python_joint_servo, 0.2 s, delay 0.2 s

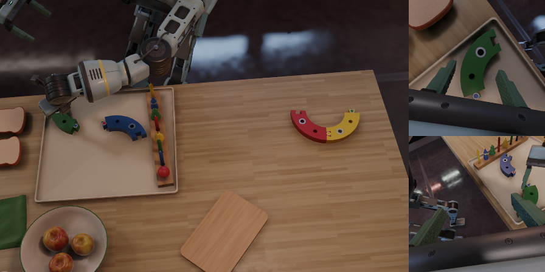R joints 86 48 -24 114 -62 89 -37, 441 -170 243, -11 82 -56, 99 15 2, 110. L joints 118 5 -80 51 -77 84 -67, 617 -25 84, -16 -39 -91, -93 38 0, 68. Torso joints 308. Base. Camera 1291 867 1464, -48 -25 -84, -43 90 -2
right.servo_j([1.500, 0.836, -0.420, 1.982, -1.080, 1.550, -0.652])
right.gripper.move(0.110)
left.servo_j([2.066, 0.091, -1.404, 0.894, -1.342, 1.472, -1.173])
left.gripper.move(0.068)
torso.move(0.308)
base.move(0.000, 0.000, 0.000)

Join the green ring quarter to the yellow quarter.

right.servo_j([1.498, 0.836, -0.419, 1.982, -1.079, 1.549, -0.653])
left.servo_j([2.037, 0.062, -1.413, 0.842, -1.355, 1.456, -1.230])
